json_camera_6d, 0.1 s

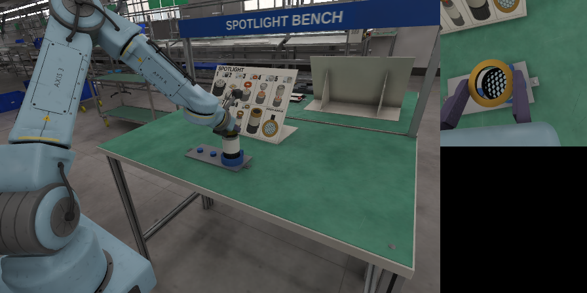R 52 -56 794, 54 23 81, 78 23 -58, 59. Base. Camera 457, -8 -89 -46
{"arm": {"position": [0.052, -0.056, 0.794], "rotation": [0.322, -0.945, 0.059, 0.780, 0.229, -0.582], "gripper": 0.059}, "base": [0.000, 0.000, 0.000]}

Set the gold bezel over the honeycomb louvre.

{"arm": {"position": [0.053, -0.055, 0.795], "rotation": [0.321, -0.945, 0.055, 0.780, 0.231, -0.581], "gripper": 0.049}, "base": [0.000, 0.000, 0.000]}
